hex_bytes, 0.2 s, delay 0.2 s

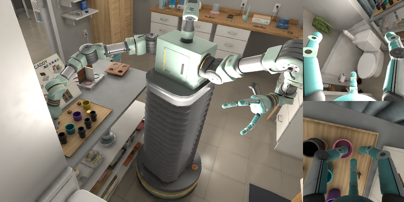R -496 835 767, -25 93 -28, -73 0 68, 30, tips 0 -23 147, 20 12 147, -20 12 147. L 383 577 651, -93 21 -31, -25 29 93, 142, tips 0 82 147, 71 -41 147, -71 -41 147. Base. Camera 897, 3 63 78, 100 -5 0

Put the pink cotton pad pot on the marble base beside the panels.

7FB803806800800800CA38008008008008008008008008007FF7FD803800800800000800800800800800800800800800800800800
